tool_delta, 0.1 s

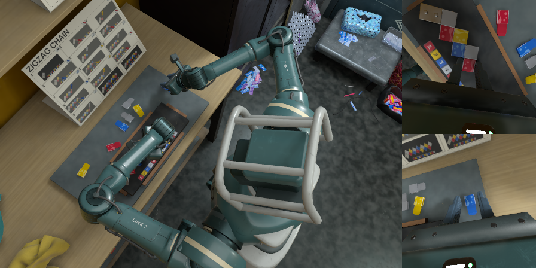R -64 1164 678, -53 76 38, 58 -1 82, 35. L -137 1178 387, -36 93 -7, -18 0 98, 26. Base. Camera 1229, 5 93 37, 100 -6 0

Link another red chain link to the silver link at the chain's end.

R494498520501500498500 L502501494500500500508 B500500500
